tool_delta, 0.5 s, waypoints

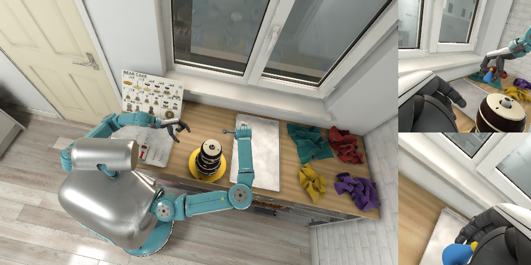R 289 994 555, 0 100 0, 43 0 90, 27, tips 15 24 125, 24 67 125, 6 65 125. L -18 949 513, 63 57 -53, -67 5 -74, 44, tips 15 -7 124, 15 -87 126, 6 -44 74. Base. Camera 1263, 6 87 49, 100 -7 0

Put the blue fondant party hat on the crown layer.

R548431389500499498485t500505499i500498500m500498499 L500500500500500500501t499501501i500500499m500500500 B500500500
